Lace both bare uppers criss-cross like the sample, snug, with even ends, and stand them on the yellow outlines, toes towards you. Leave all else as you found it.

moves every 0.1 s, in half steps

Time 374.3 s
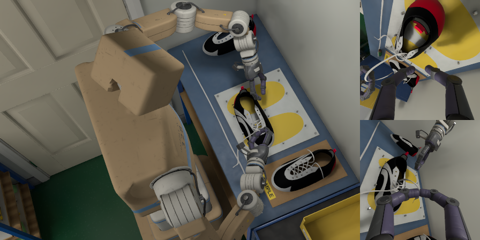C565 R527873406519530593573432507000t500492631i500504632e482849293 L529884447525583449547535581020t500519646i500482646e460812490

R503480488509528592500
R500488493514532593500
R497494498516532589500
R495502501518536589500
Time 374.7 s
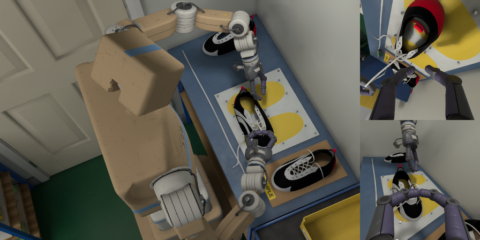C565 R527872404520533592598490483000t500492631i500504632e479850295 L529884447525583450547535581020t500519646i500482646e460812490

R492510505518540589500
R488522512522544591500
R487530518525546590500
R485536521524544580500
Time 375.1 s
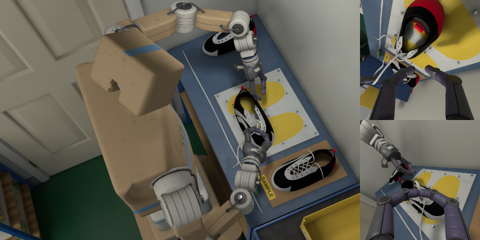C565 R526877407528532591575552459000t500492631i500504632e468854302 L529884447525583450547535581020t500519646i500482646e460812490

R484534523521536565500
R484526523516522535500
R485518521512508507500
R482510522507492476500
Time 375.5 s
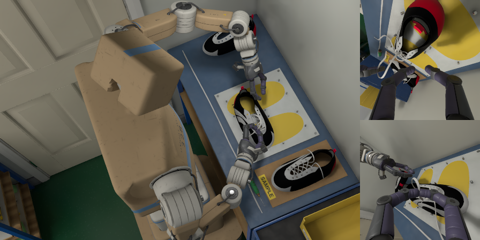C565 R523883412533528590557570458000t500492631i500504632e460854310 L529884448525583450547535581020t500519646i500482646e460812490

R482502522503480453500
R485496521500472432500e552500487
R485492521498464415500e569498486
R485490521496458404500e583494487
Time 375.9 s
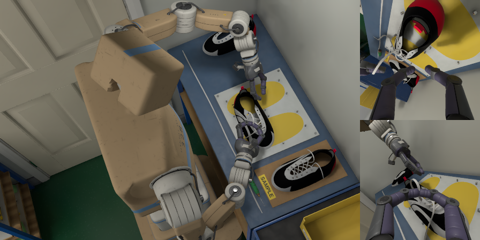C565 R519882417523514596592530474000t500492631i500504632e468854309 L529884447525583450547535581020t500519646i500482646e460812490

R485488521493456397500
R483488520493456400500
R480488518494458403500
R479488515493462411500
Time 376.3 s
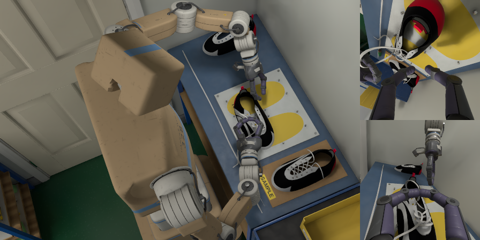C565 R516880422502511599592461503000t500492631i500504632e485852307 L529884447525583450548535581020t500519646i500482646e460812490

R477490514493468423500
R474496512496476446500
R472500511498484466500
R473506507499492483500
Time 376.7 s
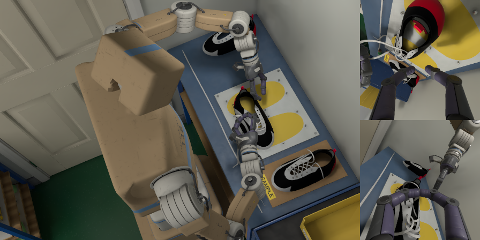C565 R511880425492516598572433517000t500492631i500504632e492849308 L529884447525583450548535581020t500519646i500482646e460812490

R474508505
R481506500
R491500499
hold
hold
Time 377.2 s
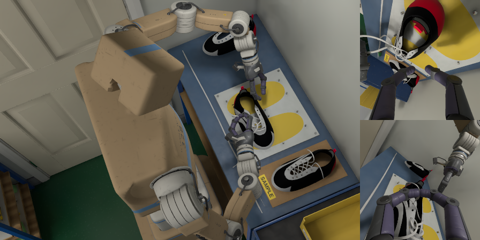C565 R508881425491516598571432518000t500492631i500504632e491850308 L529884447525583450547535581020t500519646i500482646e460812490

hold
R498508496515500488500
R495518492527500475500
R496520491529500471500
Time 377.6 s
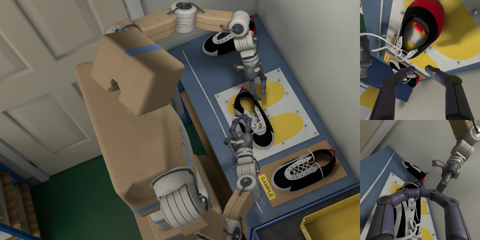C565 R508883425492508599565425511000t500492631i500504632e490850310 L529884447525583450548535581020t500519646i500482646e460812490

R498516492524500477500
R498508496516500486500
R498502499506500494500
hold
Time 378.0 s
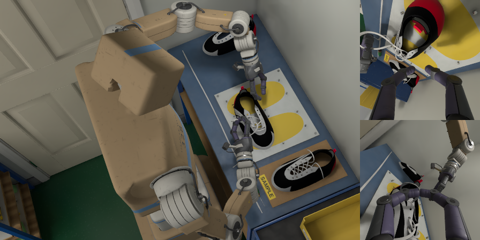C565 R507885424492498600556417502000t500492631i500504632e490850313 L529884447525583450547535581020t500519646i500482646e460812490

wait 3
R498496499
hold
R502498501
R504504500
R508508498
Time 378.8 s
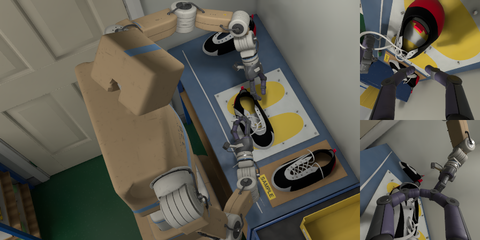C565 R508886424492498600556417503000t500492631i500504632e491850314 L529884447525583450547535581020t500519646i500482646e460812490

R510508495
R509506494
R505502496
R501500498
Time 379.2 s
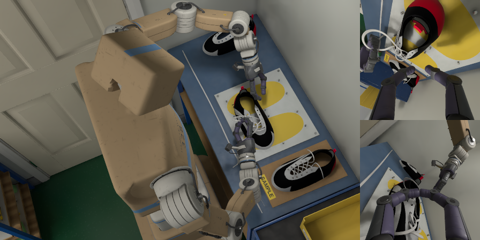C565 R510888424492498600556417503000t500492631i500504632e492849315 L529884447525583450548535581020t500519646i500482646e460812490

hold
hold
hold
R493490500
R487482502
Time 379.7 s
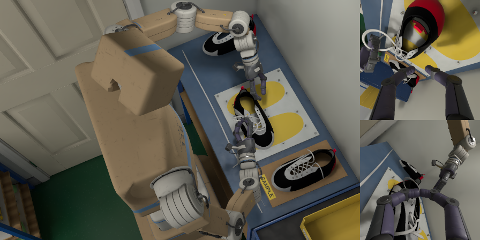C565 R510888424492498600556417503000t500492631i500504632e492850315 L529884447525583450547535581020t500519646i500482646e460812490

R487480502
R490486501
R493492500
hold
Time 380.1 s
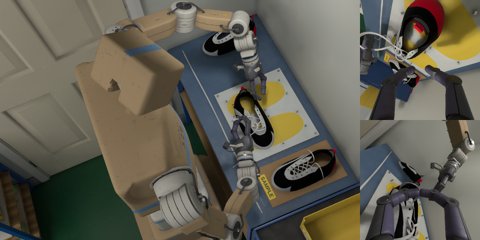C565 R508885425492498600556417503000t500492631i500504632e491850314 L529884447525583450547535581020t500519646i500482646e460812490

R498496499
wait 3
R495500497
R494500494
R494500494
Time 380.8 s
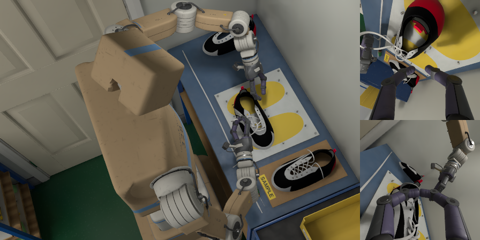C565 R507885424492498600556417503000t500492631i500504632e490850313 L529884447525583450548535581020t500519646i500482646e460812490

R495500497
R497500501
R501502503
R505504503
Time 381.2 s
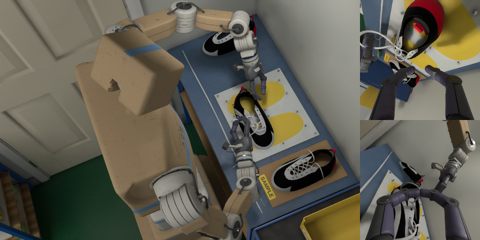C565 R507886425492498600556417503000t500492631i500504632e490850314 L529884447525583450547535581020t500519646i500482646e460812490

R508506502
R509506501
R508506498
hold
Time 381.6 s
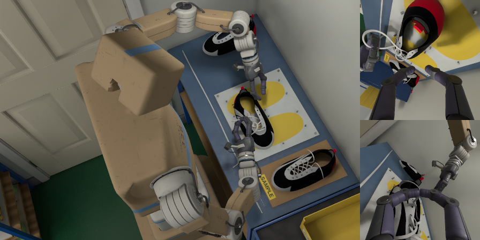C565 R509888425492498600556417503000t500492631i500504632e492850316 L529884447525583450548535581020t500519646i500482646e460812490

hold
hold
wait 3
R507500493
R515504488
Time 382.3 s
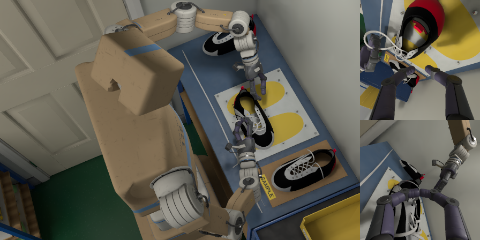C565 R510888424492498600556417503000t500492631i500504632e492849317 L529884447525583450547535581020t500519646i500482646e460812490

R515506488501500498500
R508508495499500497500
R499508506499500495500
R494508513499500490500
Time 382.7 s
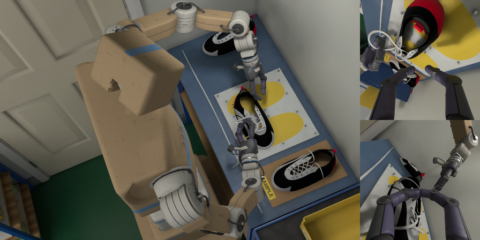C565 R512891424492498600554416503000t500492631i500504632e494849318 L529884447525583450548535581020t500519646i500482646e460812490

R495508511500502488500
R500508507498502487500
R503510507498502487500
R506512506498502487500
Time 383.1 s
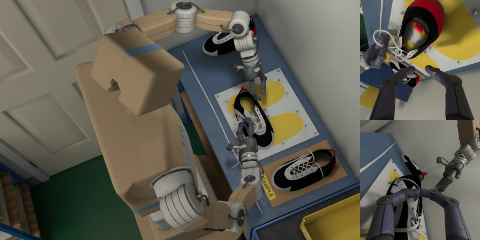C565 R512893426493500600546411503000t500492631i500504632e494848322 L529884447525583450547535581020t500519646i500482646e460812490

R505512503498500487500
R504512498499500490500
R502508497
R499502497
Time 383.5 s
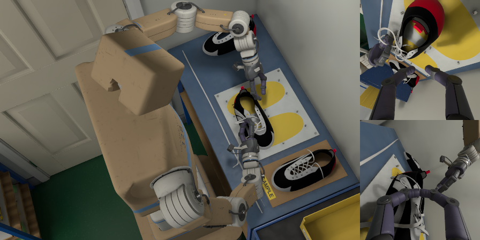C565 R514896426493501600541409503000t500492631i500504632e495847326 L529884447525583450548535581020t500519646i500482646e460812490

R497496498498500499500
R497496498
hold
hold
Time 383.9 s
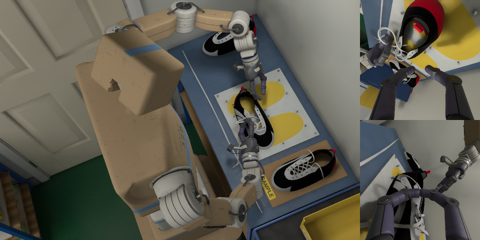C565 R513896426493502600540409504000t500492631i500504632e495847325 L529884447525583450547535581020t500519646i500482646e460812490

hold
L489494491511522486500
L482492484525548471500
L474490477535568458500
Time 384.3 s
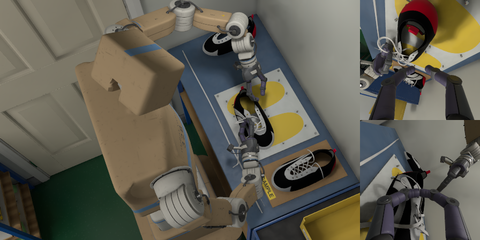C565 R513896426493502600540409504000t500492631i500504632e495847325 L527884446526584453568519571020t500519646i500482646e459812491

L473490474540578454500
L471492475542582455500
L472494476541580460500
L472494476542578462500
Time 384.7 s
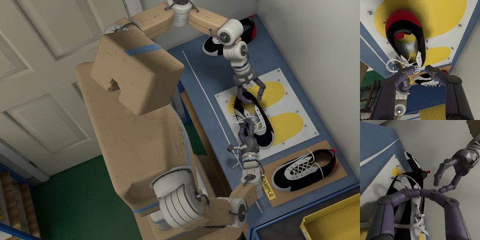C565 R513896426493502600540409504000t500492631i500504632e495847325 L522883441529588462595478522020t500519646i500482646e456809495

L475496475542578465500
L472498476543578468500
L472500476544580471500
L470502472548588471500
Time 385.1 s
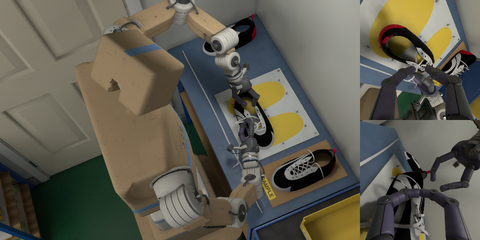C565 R513896426493502600540409504000t500492631i500504632e495847325 L516883437532591473582459459020t500519646i500482646e458806495

L470502472551592470500
L474502477542576477500
L482502484530552486500
L491500492517528492500
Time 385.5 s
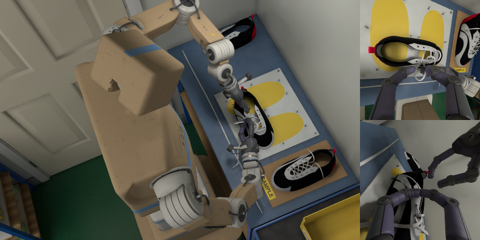C565 R513896426493502600540409504000t500492631i500504632e495847325 L512884434535592482545466417020t500519646i500482646e462804492

hold
hold
hold
R498502499
R498508499
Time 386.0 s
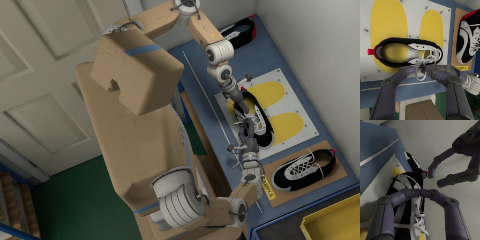C565 R513896426493502600540409504000t500492631i500504632e495847326 L512884434535592482543467416020t500519646i500482646e463803492

hold
hold
R498496496
hold
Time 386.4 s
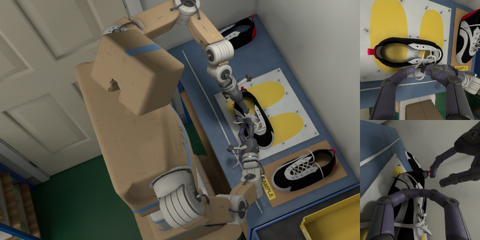C565 R513897426493502600540409504000t500492631i500504632e495847327 L512884434535592482543467416020t500519646i500482646e463804492

hold
hold
hold
L511502513502504513500
L524508529503510525500
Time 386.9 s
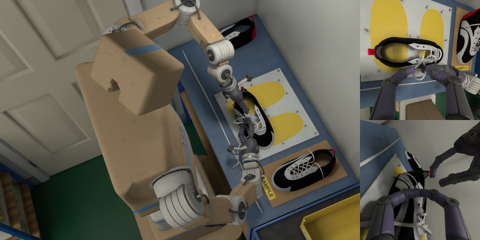C565 R513897426493502600540409504000t500492631i500504632e495847327 L512884434535592482543467416020t500519646i500482646e463803491

L532518536507518530500
L530524532508520526500
L518514520507514516500
hold
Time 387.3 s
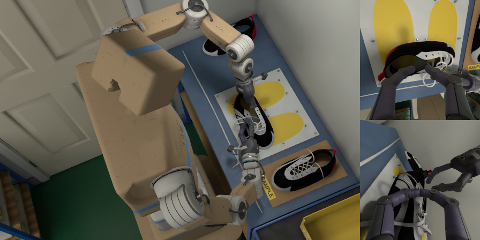C565 R513897426493502600540409504000t500492631i500504632e495847327 L518889441514598483538479410020t500519646i500482646e470800484

hold
L497498498
L498498499
hold
L498500499
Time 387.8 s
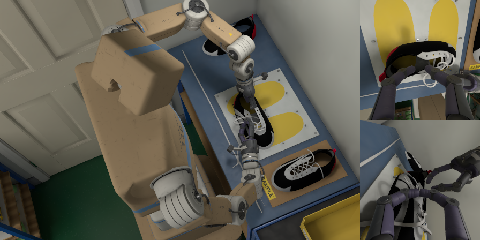C565 R513897426493502600540409504000t500492631i500504632e495847327 L518889441513598484538480409020t500519646i500482646e471800483

L498510499498500499500
L498522499497502498500
L497534501495504497500
L498536499491504495500
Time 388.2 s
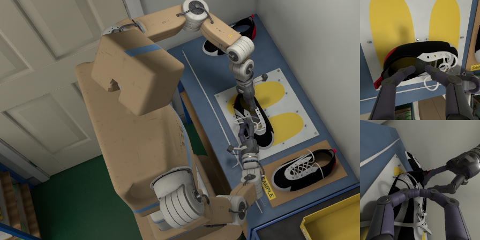C565 R513897426493502600540409504000t500492631i500504632e495847327 L519894441514597482536478409020t500519646i500482646e470802483

L499534495489502491500
L501524491486502489500
L503516488481502486500
L505508484475502483500
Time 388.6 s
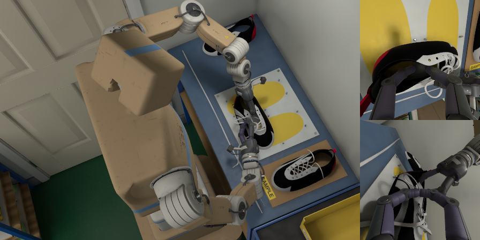C565 R513897426493502600540409504000t500492631i500504632e495847327 L519900439520594472533466412020t500519646i500482646e465808486

L506502483477500484500
L506500483481500486500
L507500481489500491500
L507502481
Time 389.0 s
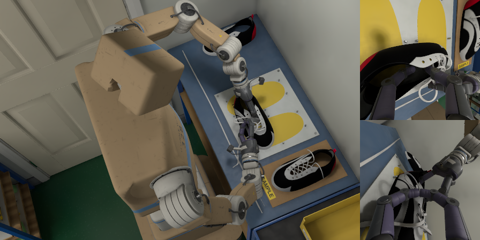C565 R513897426493502600540409504000t500492631i500504632e495847327 L521900436528587459529452417020t500519646i500482646e460812489

L506502483
L503502488499500502500
L500502496495500509500
L497502501493500515500
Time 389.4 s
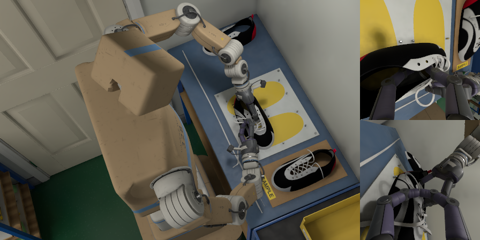C565 R513897426493502600540409504000t500492631i500504632e495847327 L522902433526587458530451418020t500519646i500482646e462813487

L498498503494500513500
L497498501
hold
hold
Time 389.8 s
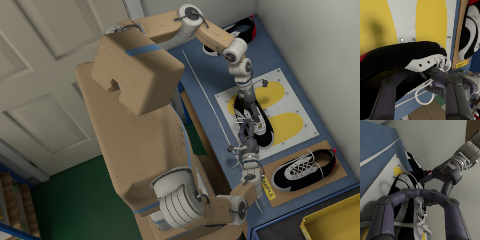C565 R513897426493502600540409504000t500492631i500504632e495847327 L522902434521587456532451419020t500519646i500482646e464812485

Lt500496500i500504500
hold
Lt500496500i500505500
Lt500496500i500505500
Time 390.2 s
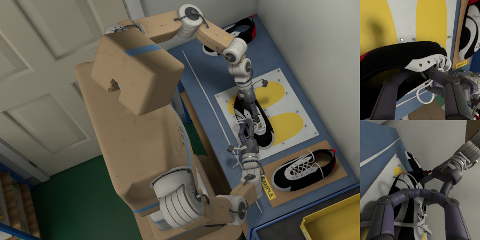C565 R513897426493502600540409504000t500492631i500504632e495847327 L522902434521587456532451419013t500515646i500486646e464812485

Lt500496500i500505500
Lt500496500i500505500
Lt500496500i500505500
Lt500496500i500505500
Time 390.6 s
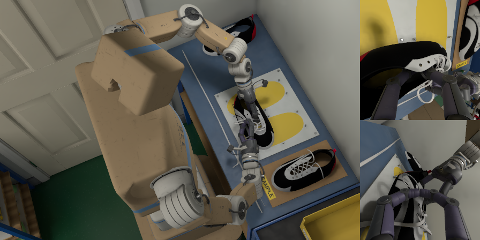C565 R513897426493502600540409504000t500492631i500504632e495847327 L522902434521587456532451419002t500510646i500492647e464812485

Lt500496500i500505500
Lt500495500i500506500
Lt500494500i500506500
Lt500493499i500507499
Lt500494497i500508496
Lt500490495i500515493
Lt500486493i500520490
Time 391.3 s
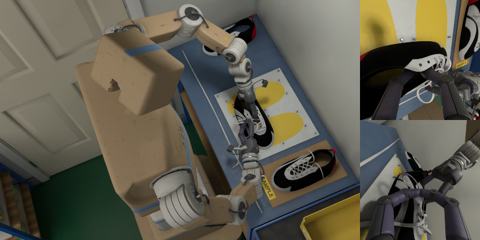C565 R513897426493502600540409504000t500492631i500504632e495847327 L522902434521587456532451419000t500507647i500494648e464812485

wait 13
Rt500505496i500492494
Rt500499498i500500497
Rt500492499i500509499
Rt500491499i500512499
Rt500491500i500512500
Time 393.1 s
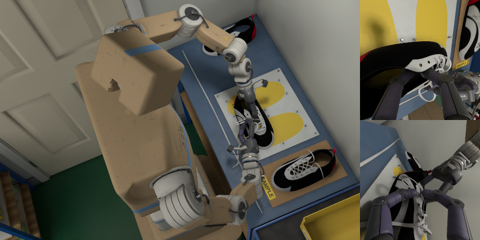C565 R513897426493502600540409504012t500485630i500513630e495847327 L522902434521587456533451419000t500507647i500495648e464812485

Rt500496500i500507500
Ri500502500
hold
R499496497
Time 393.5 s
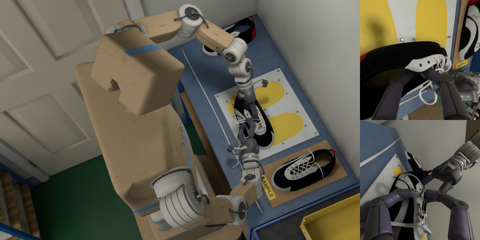C565 R513897426493502600540409504019t500482630i500517630e495847327 L522902434521587456532451419000t500507647i500495648e464812485

R501496491
R502494482
R501494475
R501494468499504509500
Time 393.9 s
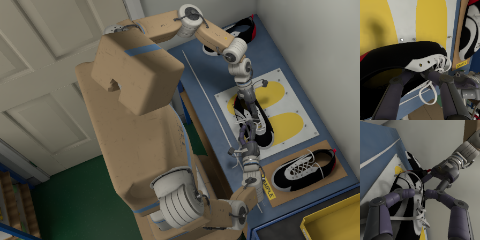C565 R514897423494502600541409504018t500482630i500517630e495848323 L522902434521587456532451419000t500507647i500495648e464812485

R499492464498512522500
R496492460494522541500
R497492456491532560500
R504492458491538569500t500492501i500508500
